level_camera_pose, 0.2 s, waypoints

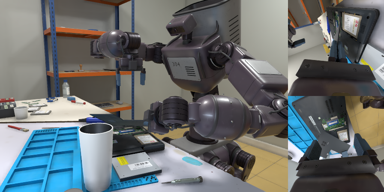R -56 98 874, 0 100 0, 96 -1 29, 94. L 23 217 688, -37 43 82, -12 86 -50, 2. Camera 334, 0 18 98, 100 -1 0
R486524468500600500596499529094 L506554422463543582488586450002

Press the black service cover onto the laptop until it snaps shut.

R489530465500600499585500553094 L508556429475524594492596473003
